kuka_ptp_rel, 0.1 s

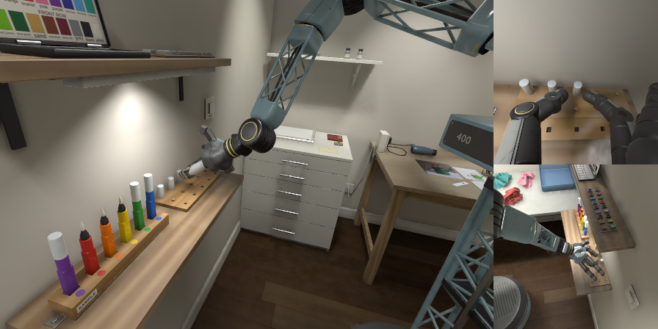R joints 48 66 31 109 9 -46 49, 812 -310 73, 76 -31 -57, -33 -94 7, 25, tips 0 -26 176, 30 125 157, 0 23 179, -30 125 157. Torso joints 694. Base. Camera 644 451 443, -3 -91 -41, -100 0 7

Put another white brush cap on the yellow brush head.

PTP_REL {A1 0.55, A2 0.45, A3 0.15, A4 -0.50, A5 -1.48, A6 0.51, A7 0.22}
